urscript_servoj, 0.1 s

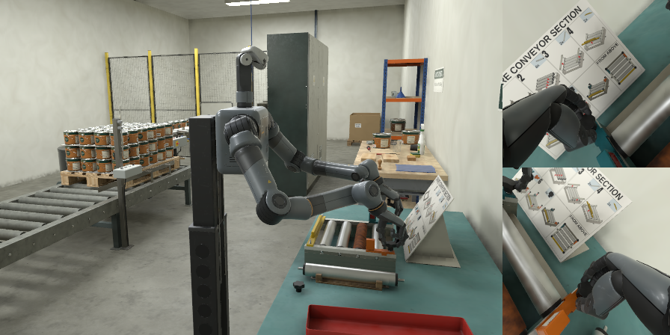R joints 22 34 -39 98 21 -62 33, 603 -150 113, -2 -1 -100, 97 23 -2, 27, tips 17 26 123, 26 69 124, 6 70 124, -13 41 62. L joints 28 37 -37 89 33 -56 23, 646 184 116, 0 0 -100, -95 30 0, 27, tips 17 -26 123, 26 -69 124, 6 -70 124, -13 -40 60. Torso joints 810. Base. Camera 355 -1618 666, -17 97 -19, 99 17 -1
servoj([0.3884, 0.6011, -0.6729, 1.7145, 0.3752, -1.0869, 0.5834]) # right
rq_move(182) # right
set_thumb([0.017, 0.026, 0.123]) # right
set_index([0.026, 0.069, 0.124]) # right
set_middle([0.006, 0.070, 0.124]) # right
set_ring([-0.013, 0.041, 0.062]) # right
servoj([0.4844, 0.6431, -0.6473, 1.5575, 0.5710, -0.9707, 0.3980]) # left
rq_move(183) # left
set_thumb([0.017, -0.026, 0.123]) # left
set_index([0.026, -0.069, 0.124]) # left
set_middle([0.006, -0.070, 0.124]) # left
set_ring([-0.013, -0.040, 0.060]) # left
set_torso([0.810])
set_base([0.000, 0.000, 0.0000])

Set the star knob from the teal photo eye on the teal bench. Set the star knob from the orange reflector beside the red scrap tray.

servoj([0.4910, 0.7502, -0.7186, 1.6766, 0.8662, -0.9323, 0.0318]) # right
rq_move(223) # right
set_thumb([0.020, 0.051, 0.114]) # right
set_index([0.025, 0.055, 0.121]) # right
set_middle([0.006, 0.057, 0.119]) # right
set_ring([-0.013, 0.041, 0.059]) # right
servoj([0.4617, 0.4934, -0.6208, 1.5226, 0.1851, -1.1783, 0.8874]) # left
rq_move(222) # left
set_thumb([0.019, -0.042, 0.119]) # left
set_index([0.025, -0.059, 0.122]) # left
set_middle([0.006, -0.062, 0.122]) # left
set_ring([-0.013, -0.041, 0.057]) # left
set_base([0.000, 0.000, 0.0003])
